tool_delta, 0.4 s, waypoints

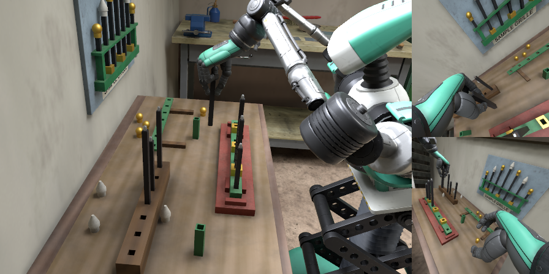R 174 337 1320, -5 91 -42, -87 -24 -42, 43, tips 15 18 124, 24 75 126, 6 76 125, -10 41 66, -21 39 60. L 31 329 843, 0 100 1, 100 0 -5, 2, tips 15 -34 124, 16 -56 126, 7 -45 63, -10 -43 56, -22 -42 50. Base. Camera 615, 2 48 88, 100 -5 0

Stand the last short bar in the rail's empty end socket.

R500500500500500500501t500500500i500500500m500501500r500500500l500500500 L641543527499499499498t501491498i502510497m500500500r500500500l501501501 B500500500
